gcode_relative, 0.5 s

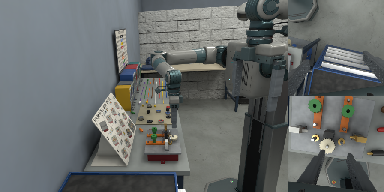R 550 23 159, 0 0 -100, -37 -93 0, 52. L 510 493 448, 0 0 -100, 0 100 0, 128. Base. Camera 993 969 684, -27 -91 -33, -95 30 -5

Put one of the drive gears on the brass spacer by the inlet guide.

T1 G91 G1 X-42.4 Y-119.9 Z-19.3 A0.1 B0.0 C1.6 S51.9
T2 G91 G1 X0.1 Y-0.8 Z0.2
